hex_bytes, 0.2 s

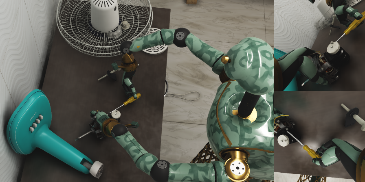R 34 1567 884, 41 36 -84, -31 92 24, 10, tips 13 27 104, 18 49 106, 4 50 105. L -88 1567 762, -12 99 12, 61 17 -78, 71, tips 3 1 103, 19 -84 106, 4 -81 105. Camera 1615, 3 86 50, 100 -3 0

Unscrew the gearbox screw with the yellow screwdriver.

81D805802800800800FE58008008008008008008008008008008008008008008004E8800800800800800800800800800
